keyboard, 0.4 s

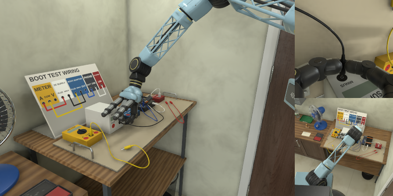R -103 409 857, -25 87 -43, -44 -50 -75, 3, tips 0 -15 159, 30 126 156, 0 11 160, -30 126 155. Base. Camera 452, 0 32 95, 100 0 0

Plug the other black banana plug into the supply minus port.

> a3 r1 w3 x3
